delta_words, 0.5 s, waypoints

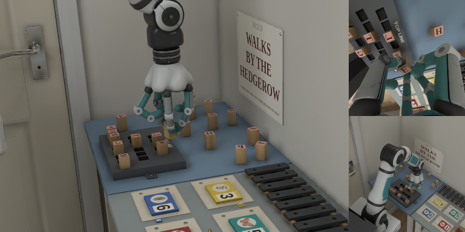R -35 465 1225, 1 100 0, 52 0 -85, 16, tips 0 -24 147, 26 -9 108, 7 9 147, -7 9 147, -26 -8 108. Camera 559, -2 34 94, 100 6 0

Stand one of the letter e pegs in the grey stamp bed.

R left 88 down 1 near 16 ccw 59 close 15t500510495i500500500m496493496r504493496l500500500
